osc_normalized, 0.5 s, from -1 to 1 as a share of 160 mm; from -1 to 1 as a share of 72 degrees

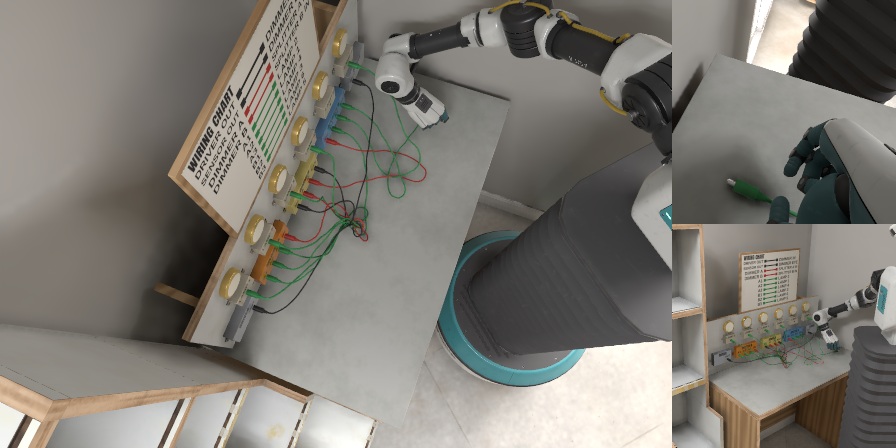R 122 -553 813, -19 -23 -95, -46 88 -12, 10, tips 18 29 106, 18 65 108, 7 43 74, -10 40 66, -22 39 60. Base. Camera 581 -51 1985, -8 -28 -96, -89 46 -6

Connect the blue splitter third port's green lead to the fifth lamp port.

[-0.110, -0.109, -0.141, 0.007, 0.005, -0.002, 0.79, 0.000, 0.000, 0.000, 0.000, 0.000, 0.000, 0.000, 0.000, 0.000, 0.000, 0.000, 0.000, 0.000, 0.000, 0.000, 0.000, 0.000, 0.000]
